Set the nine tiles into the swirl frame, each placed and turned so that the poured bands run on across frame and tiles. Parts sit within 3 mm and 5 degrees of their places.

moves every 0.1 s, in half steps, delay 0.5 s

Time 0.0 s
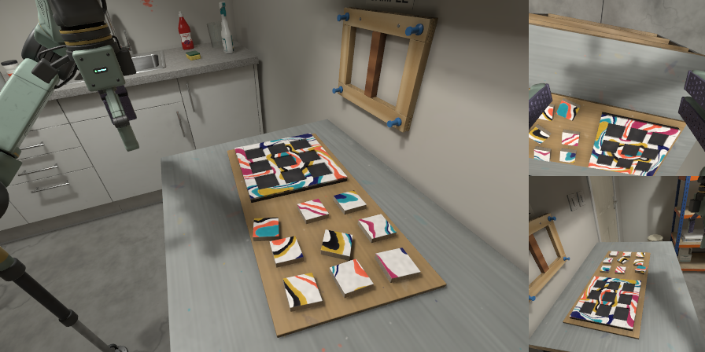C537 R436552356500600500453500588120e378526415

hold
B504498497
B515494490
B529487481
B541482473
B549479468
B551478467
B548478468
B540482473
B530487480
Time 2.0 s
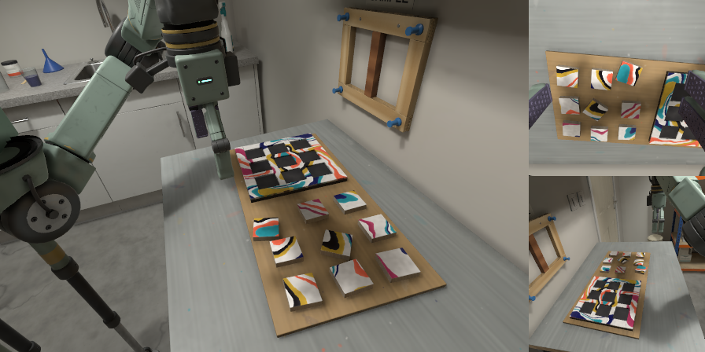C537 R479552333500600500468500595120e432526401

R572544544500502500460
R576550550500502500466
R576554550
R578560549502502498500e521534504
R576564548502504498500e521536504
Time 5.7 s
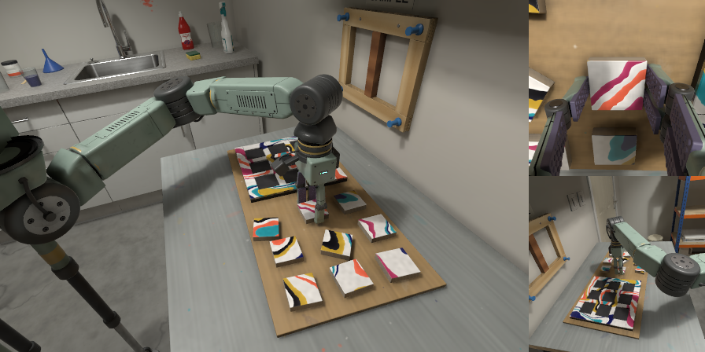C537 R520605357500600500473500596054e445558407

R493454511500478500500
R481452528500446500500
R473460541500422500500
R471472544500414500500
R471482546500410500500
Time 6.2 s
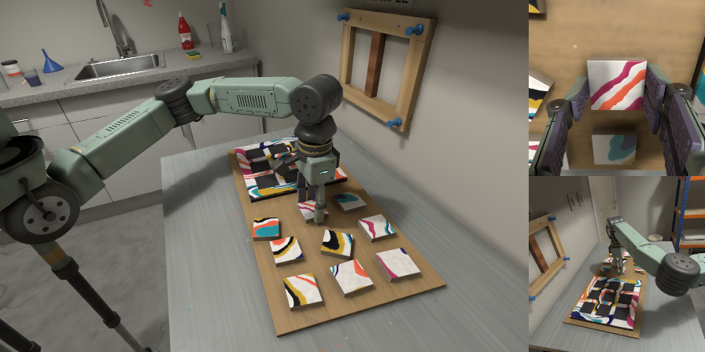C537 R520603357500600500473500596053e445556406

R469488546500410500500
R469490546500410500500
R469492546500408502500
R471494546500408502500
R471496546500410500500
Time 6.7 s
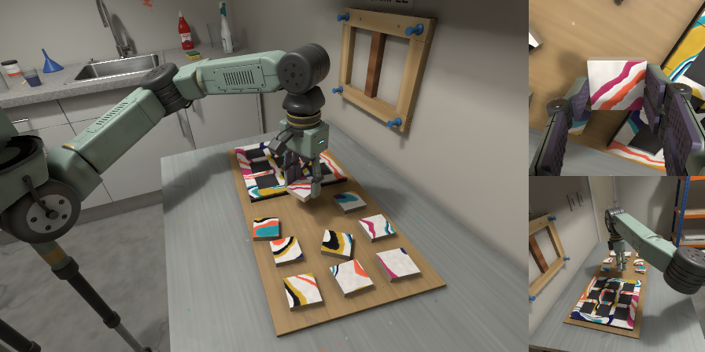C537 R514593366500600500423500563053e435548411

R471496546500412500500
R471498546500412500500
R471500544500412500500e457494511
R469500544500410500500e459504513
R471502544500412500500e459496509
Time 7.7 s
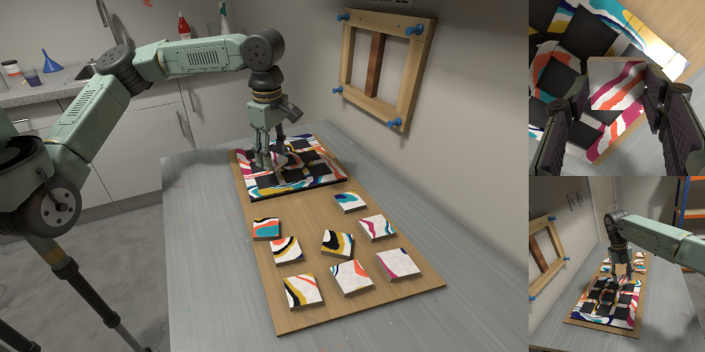C537 R497591391500600500449500414053e410540418

R493506511502476500500
R496504504500490500500
hold
hold
R500500500500500500500
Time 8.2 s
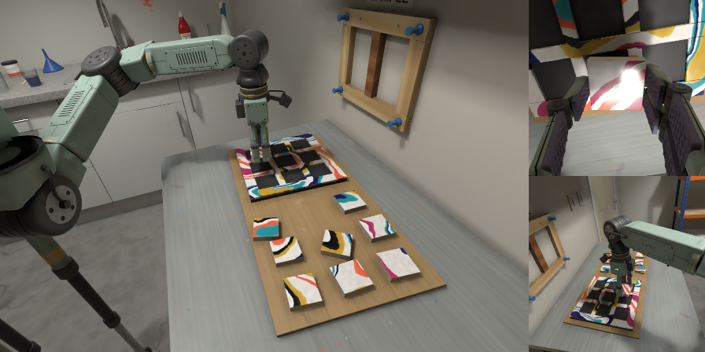C537 R490593402500600500517500401053e402540419

R500506500
R500516500
R502526502
R502528502
R500526500
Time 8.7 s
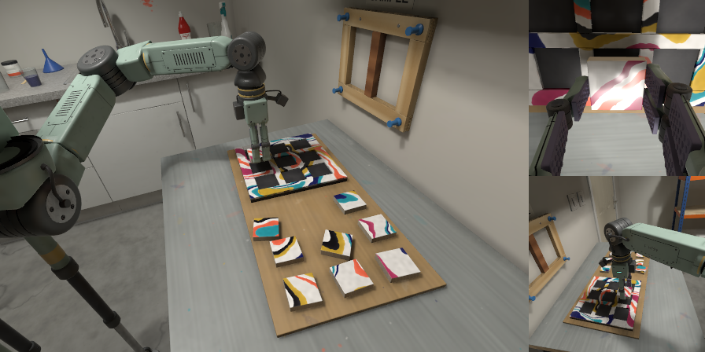C537 R490593403500600500524500403053e401540419

R500522500
R500516500
R500512500
R500508500
hold
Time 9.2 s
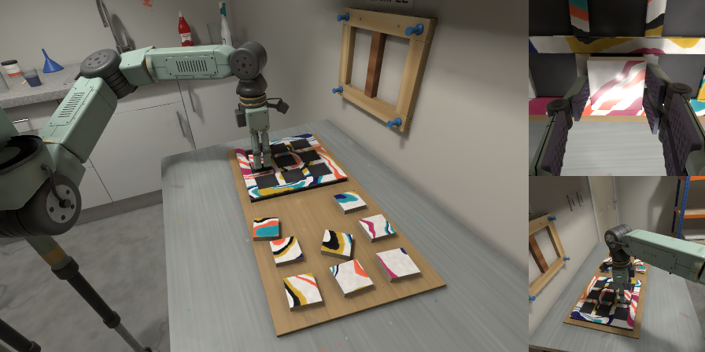C537 R490600403500600500524500403053e401543420

hold
R500502500500500500510
R500502500500500500506
hold
hold
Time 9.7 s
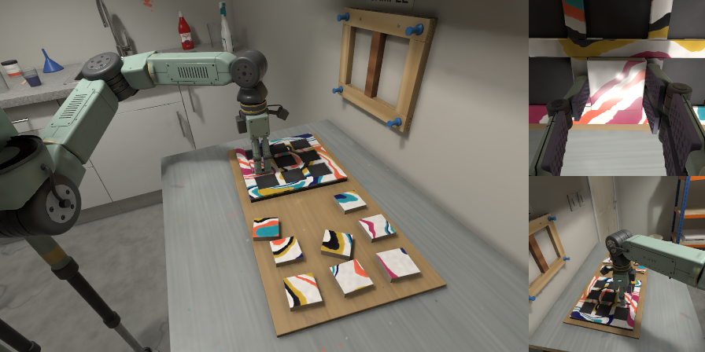C537 R490603403500600500524500403053e401544421

R500492500500502500500
R502474498
R518464486500516500500
R546468464500540500500
R568480448500558500500
R579488438500566500500
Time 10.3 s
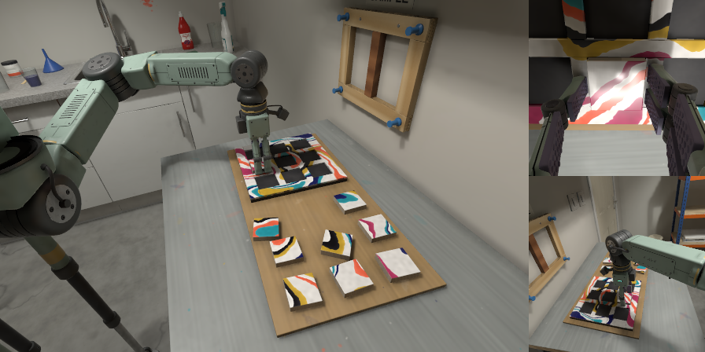C537 R490603403500600500524500403059e401544421

R577494439500566500500
R578498441500566500500
R578500441500566498500
R579502438500568498500
R579504438502568498500
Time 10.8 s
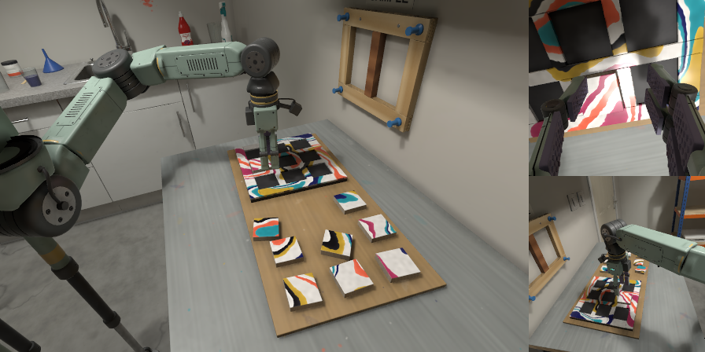C537 R501595394500600500490500400059e417544417

R579506436500568498500
R574508443500562498500
R565508450500556498500
R552510462502544498500
R533512476502528498500
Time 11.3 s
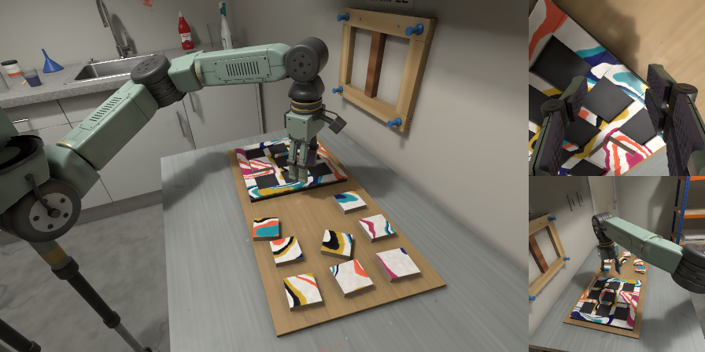C537 R523595377499600500432499426059e442548406

R517510488500514498500
R506504495
R502500500500502500500
hold
hold
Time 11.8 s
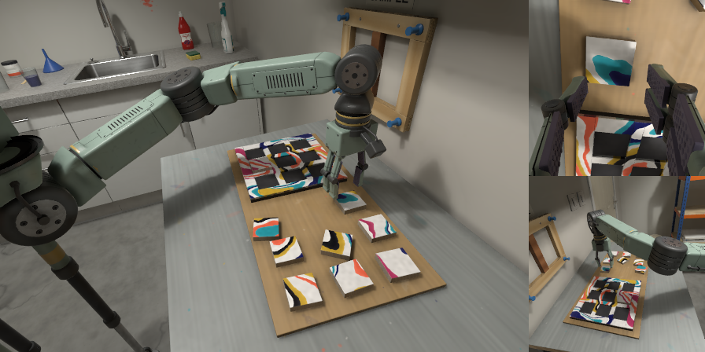C537 R540597364499600500405500469059e457551394

R498510500500500498513
R498522500
R498526502
R500524502
R500520500
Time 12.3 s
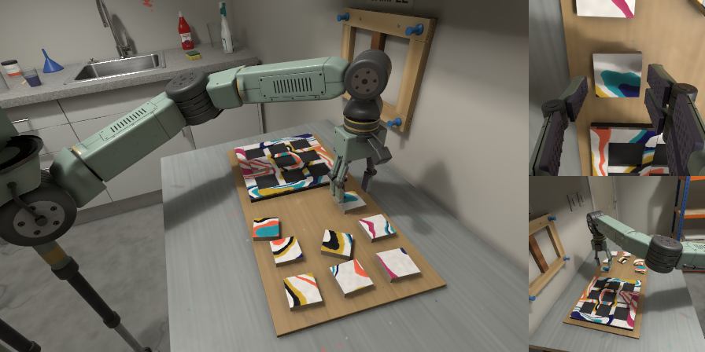C537 R542598363500600500404500473059e458552393

R500514500
hold
hold
hold
R500500500500500500460
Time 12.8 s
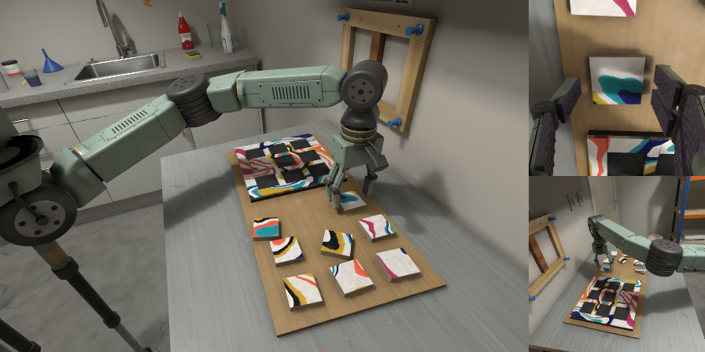C537 R541604363500600500404500473072e457554395

R500500500500500500460
R500500500500500500460
R500500500500500500460
R500500500500500500460
R500500500500500500490
R500500500500500500490
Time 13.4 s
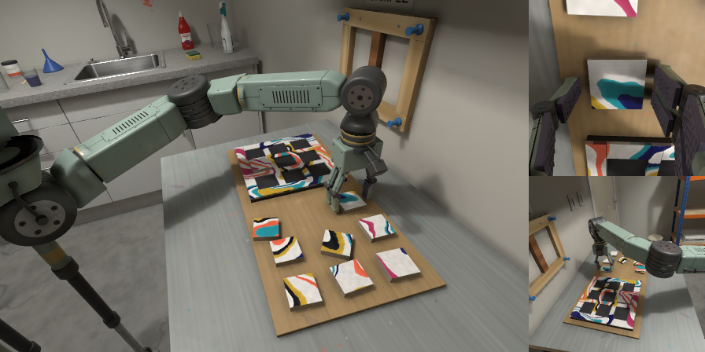C537 R541605363500600500404500473069e457555395

R500500500500500500490
R500490500
R500472500
R495456511500484500500
R487450530500456500500
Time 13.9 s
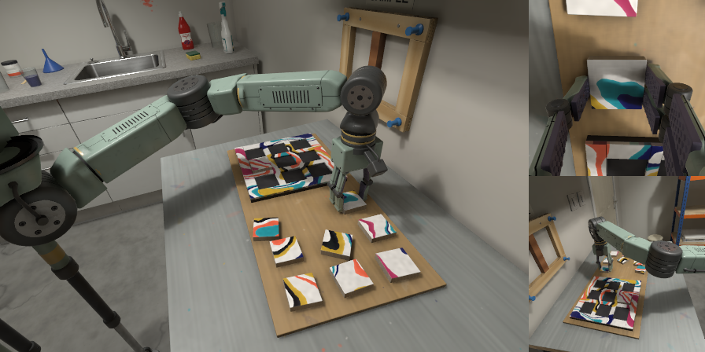C537 R541605363500600500404500473053e457555395

R481452546500434500500
R478468555500422500500
R477482559500418502500
R477490561500416502500
R477494559500416500500
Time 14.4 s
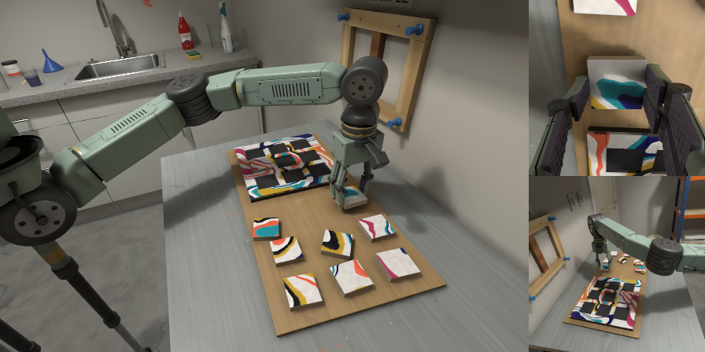C537 R541598365500600500407500464053e456550395

R476498557500418500500
R478500553500424500500
R481504546500432500500
R484506538502446500500
R489508525502464500500
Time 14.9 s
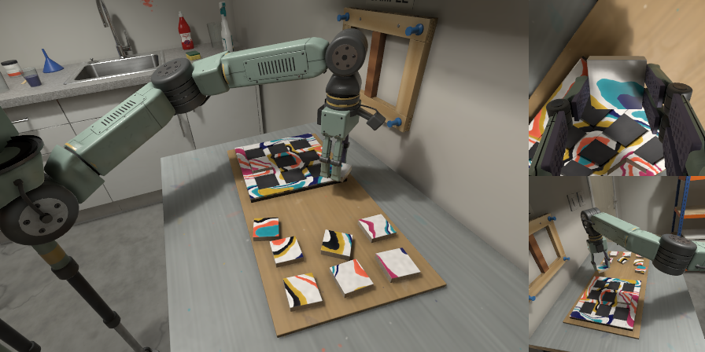C537 R535592380500600500456500410053e447546401

R496506515500478500500
R499502506
hold
hold
R500512500
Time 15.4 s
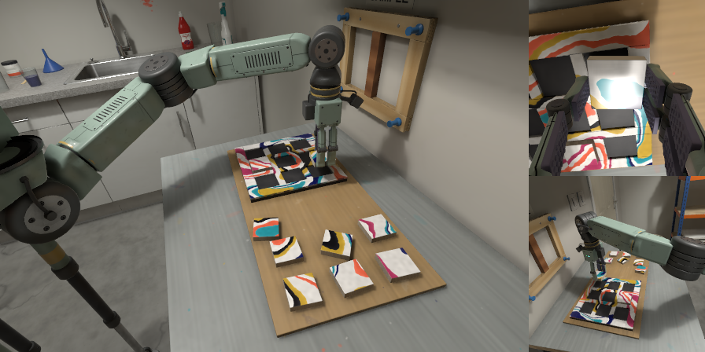C537 R529593393500600500517500402053e441544406

R500524498
R500528498
R500528498
R500526500
R500520500
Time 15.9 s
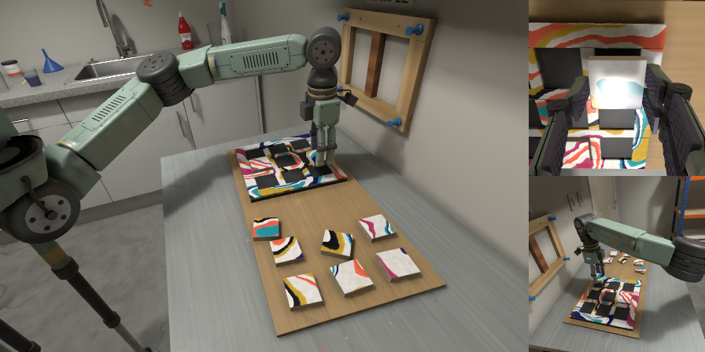C537 R529593394500600500524500403053e440545406

R500514500
R500510500
hold
hold
R500502500500500500510
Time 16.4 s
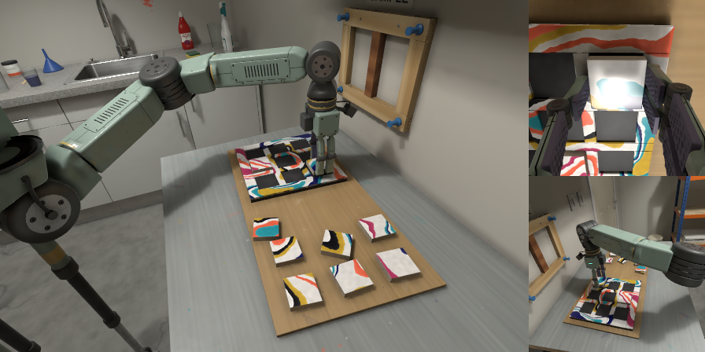C537 R529601394500600500524500403053e440548408

R500502500500500500506
hold
hold
R500498500
R498482500500502500500
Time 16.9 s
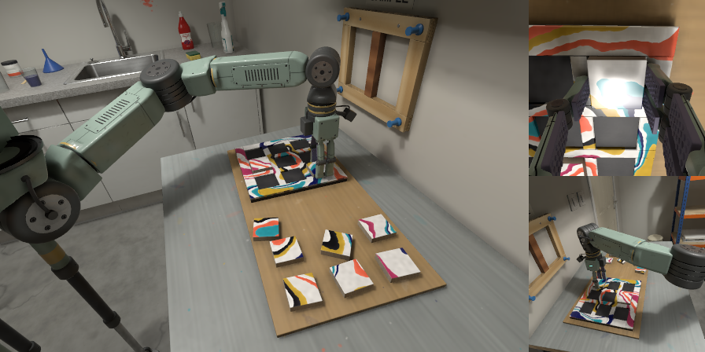C537 R529602394500600500524500403053e440548408

R495466494500508500500
R478466468500534500500
R459474442500562500500
R450484429500576500500
R445490426500580502500
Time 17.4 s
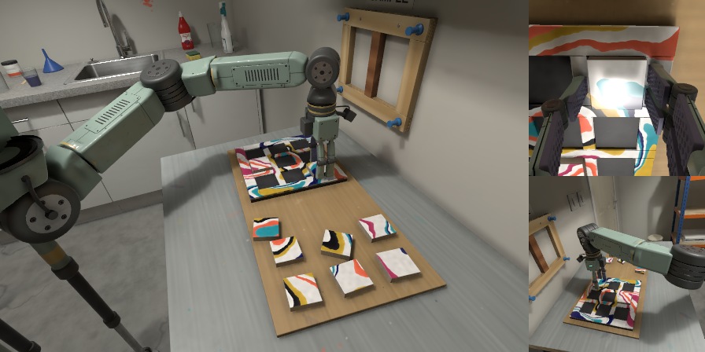C537 R529601394500600500523500403059e440548408

R445496426498582502500
R445498426498582502500
R447500428498580502500
R447502424498584500500
R447504428498580500500
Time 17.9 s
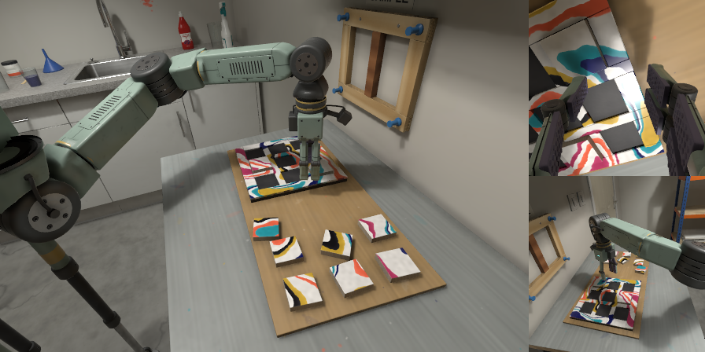C537 R518595379500600501470501405059e434545410

R447506428500578502500
R452510433500572502500
R459510444498562502500e514526500
R471512459498544502500
R483512476498526500500
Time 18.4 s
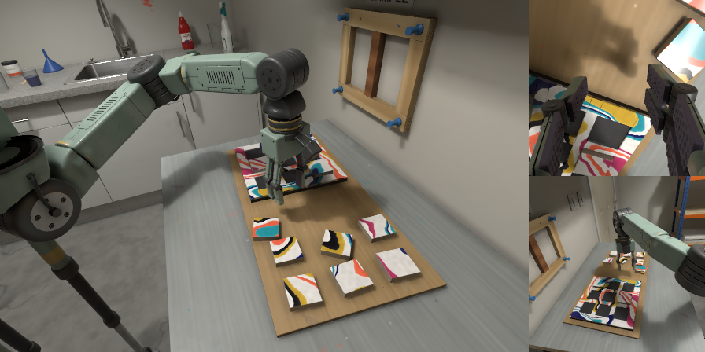C537 R504595359501600500411501454059e432547412

R493508489498512500500
R498502496
hold
hold
R498510502500498500513
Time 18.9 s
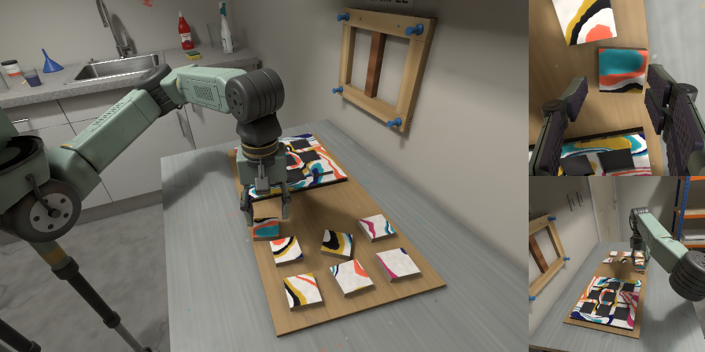C537 R494598346500600500400500502059e435552412

R498522504
R498526504500498500500
R498524502
R500518500500498500500
R500512500
R500506500
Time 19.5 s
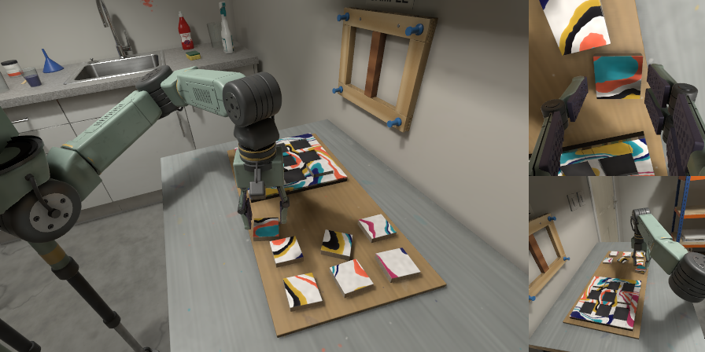C537 R493600346500600500400500503063e434553413

hold
hold
R500500500500500500460
R500500500500500500460
R500500500500500500460
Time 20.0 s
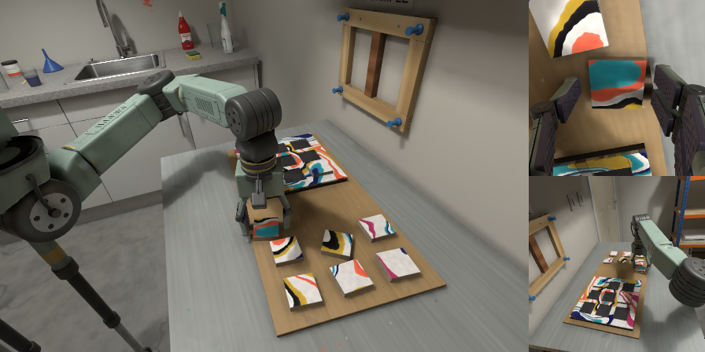C537 R493605346500600500400500502072e434555413

R500500500500500500460
R500500500500500500460
R500500500500500500490
R500500500500500500490
R500500500500500500490
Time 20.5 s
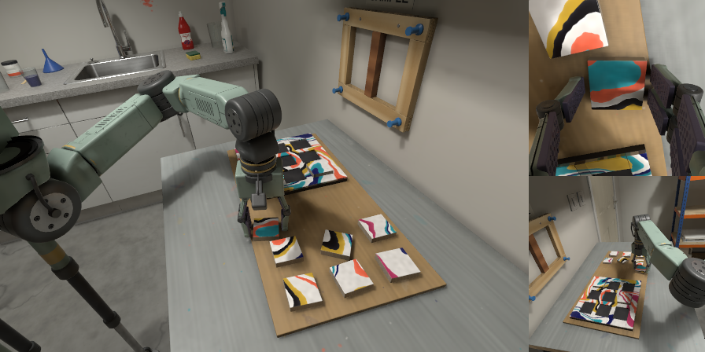C537 R493605346500600500400500502057e434555414

R500498500
R500482500
R501462506500496500500
R507450529500474500500
R513448559500450500500
R517458581500432500500
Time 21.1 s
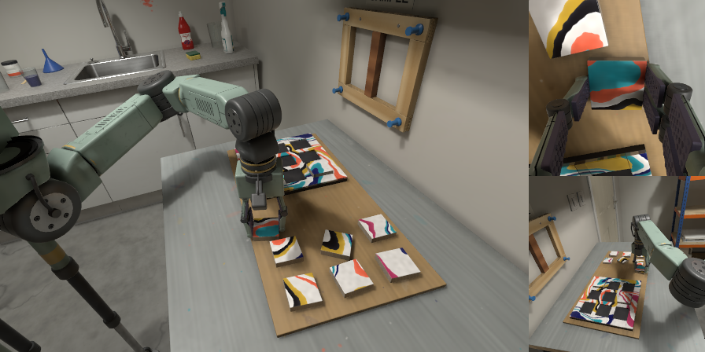C537 R493605346500600500400500502053e434555413

R521472592502422500500
R523484596502418500500
R523490594500418500500
R521494596500416500500
R521496598502416500500
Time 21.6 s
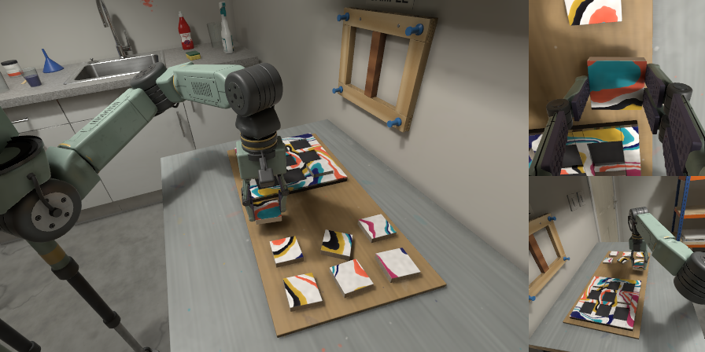C537 R495594355500600499403500476053e428548415

R523500596502418500500
R521504592502420500500
R518506587502426500500
R516508573502438498500
R514510553502456498500
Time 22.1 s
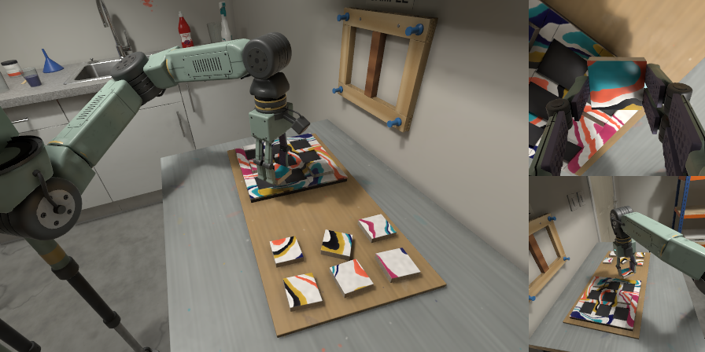C537 R501590381500600499450499414053e419544416

R508512531502474500500
R504508514502488500500
R500502504500496500500
hold
hold
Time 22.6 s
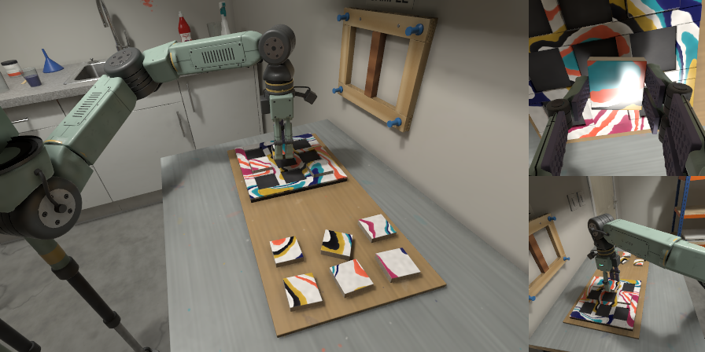C537 R507592404500600500515500401053e418542416

R500512500
R500524500
R502528500
R502526498
R500524498
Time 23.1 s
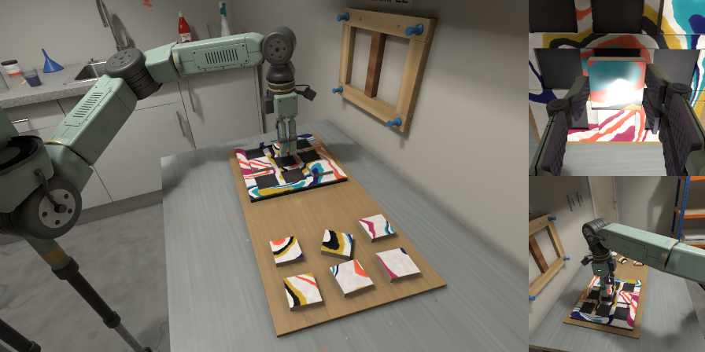C537 R507593407500600500524500403053e418543416

R498520500
R500514500
R500510500
R500506500
hold
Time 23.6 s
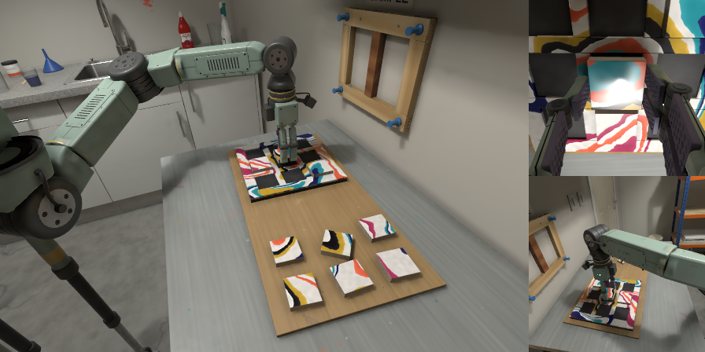C537 R508599407500600500524500403053e418546418

hold
R500502500500500500510
R500502500500500500506
hold
hold
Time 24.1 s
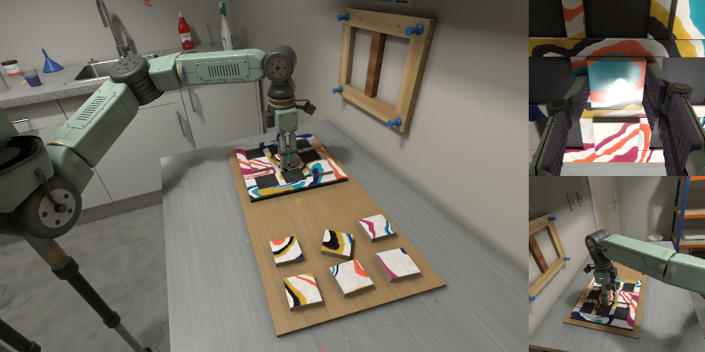C537 R507602407500600500524500403053e418547418

R500488496
R501470492500504500500
R500464468500520500500
R496472428500544500500
R494482400500560500500
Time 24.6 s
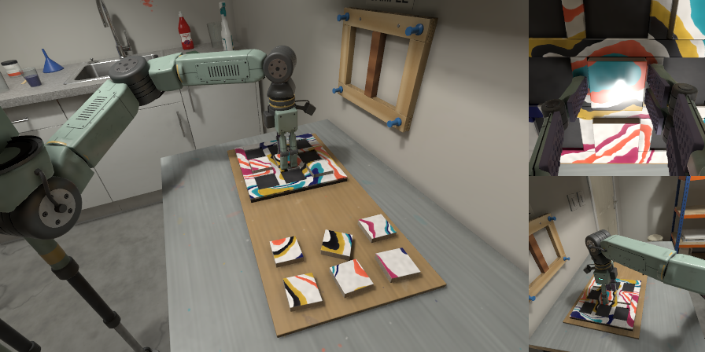C537 R507603407500600500524500403059e418547418

R493490388500568500500
R493496390500568502500
R495498386500568502500
R495500384498568500500
R493500388498568500500
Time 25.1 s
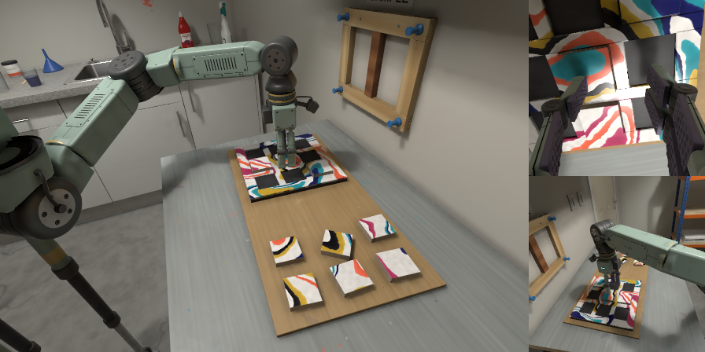C537 R507595393501600500494500400059e420544416

R493502390500568500500
R495506386500568500500
R496508392498564502500
R495508402498560502500
R495510424498546500500
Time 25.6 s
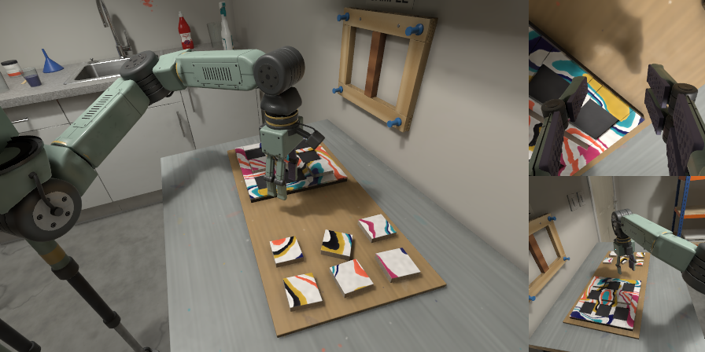C537 R505595362500600501435501424059e430544412

R496512448498532500500
R499510472498518500500
hold
R500502498
hold
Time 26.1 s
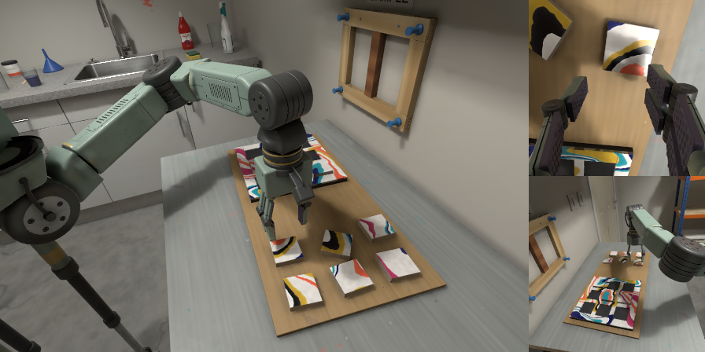C537 R503597334500600501404500472059e446547403

hold
R498510500500500500513
R498520500
R498526500
R500524500500498500500
R500520500
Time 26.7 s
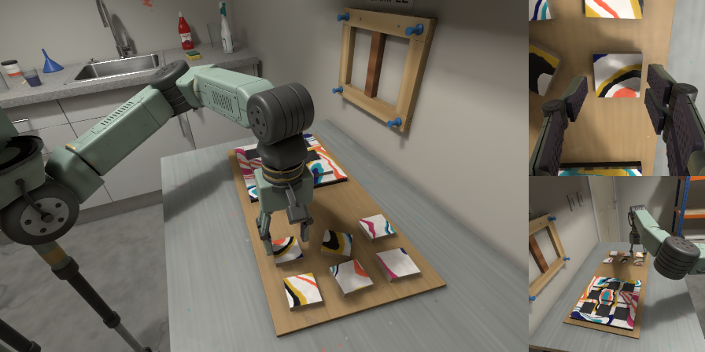C537 R503598331500600500402500480059e448548402

R500512500
R500506500
hold
hold
hold
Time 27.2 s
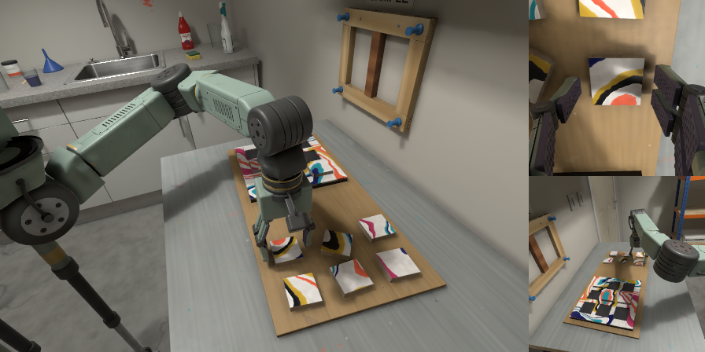C537 R503604331500600500402500479072e448550402

R500500500500500500460
R500500500500500500460
R500500500500500500460
R500500500500500500460
R500500500500500500460
R500500500500500500460
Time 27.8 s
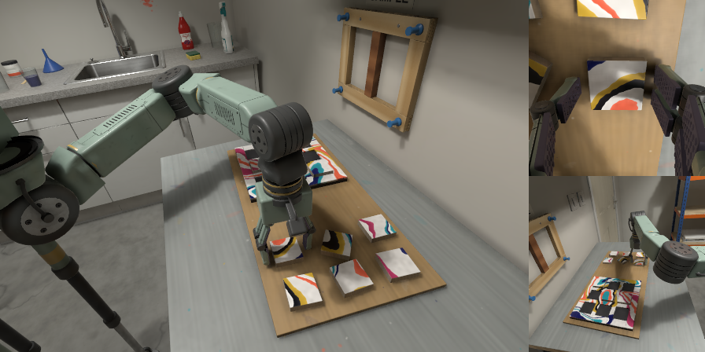C537 R503605331500600500402500479072e448551402

R500500500500500500490
R500500500500500500490
R500488500500500500490
R500468502
R501454522500480500500
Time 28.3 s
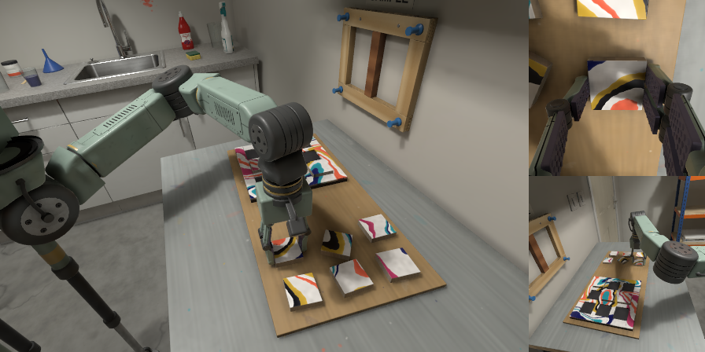C537 R503605331500600500402500479053e448551402

R500452556500444500500
R499460583500420500500
R500474591502412500500e441478531
R501484593502410500500
R501488593500412500500
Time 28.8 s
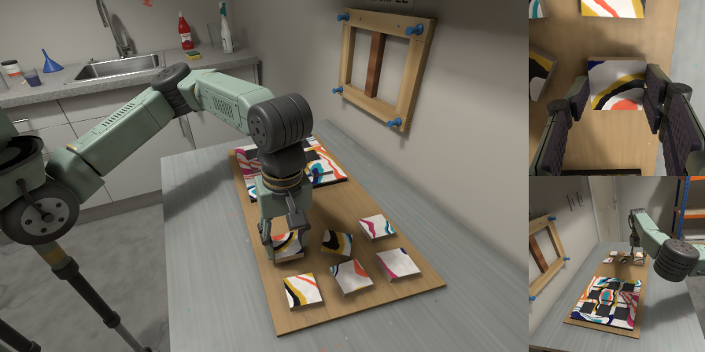C537 R503599333500600500404500473053e447548403

R499490595500410500500
R501492593502410500500e454492519
R500494591502410500500e464510520
R501496595500408500500e464506516
R501496595500408500500
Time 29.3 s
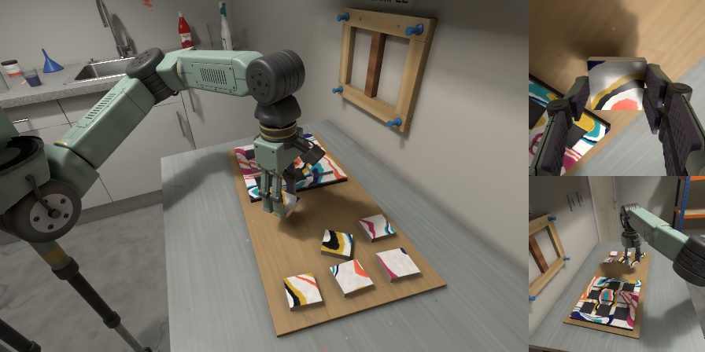C537 R503592357500600500454500411053e430541410

R499498593502408500500
R499498593502408500500e473494507
R501500593500410500500e481516512
R501502595500408500500e485514510
R501506593502410500500
